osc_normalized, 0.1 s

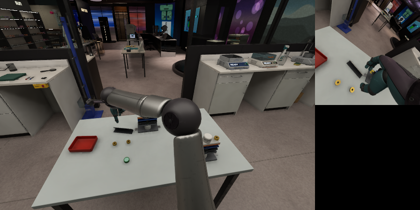R 656 207 203, 0 -1 -100, 99 -10 0, 48, tips 15 15 124, 24 79 125, 6 79 125, -10 40 66, -21 39 59. Base. Camera 28 132 672, 81 -22 -54, -26 -97 0

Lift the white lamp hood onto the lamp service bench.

[0.054, -0.135, -0.001, 0.000, 0.000, 0.000, -0.02, 0.000, 0.000, 0.000, 0.000, 0.000, 0.000, 0.000, 0.000, 0.000, 0.000, 0.000, 0.000, 0.000, 0.000, 0.000, 0.000, 0.000, 0.000]
